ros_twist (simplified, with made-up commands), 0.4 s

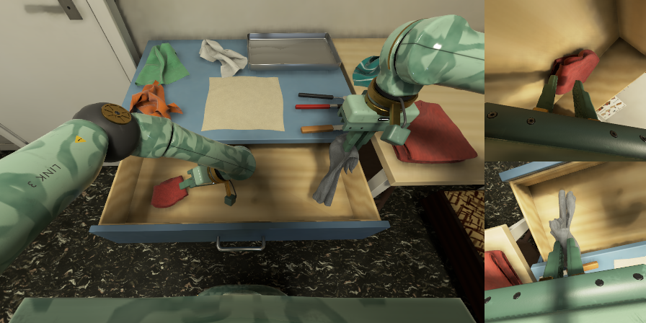R 448 -240 891, -1 0 -100, 0 100 0, 7. L 454 167 679, 1 77 -64, -44 58 69, 26. Base. Head 0 58. Camera 177 0 1260, 53 0 -85, 0 -100 0

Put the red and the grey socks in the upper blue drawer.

right_twist: {linear: {x: 0.000, y: 0.000, z: 0.000}, angular: {x: 0.00, y: 0.00, z: 0.00}}
right_gripper: {position: 0.008}
left_twist: {linear: {x: -0.004, y: -0.036, z: 0.055}, angular: {x: -0.28, y: 0.08, z: -0.06}}
left_gripper: {position: 0.026}
cmd_vel: {linear: {x: 0.000, y: 0.000}, angular: {z: 0.000}}
head: {pan: 0.00, tilt: 0.00}
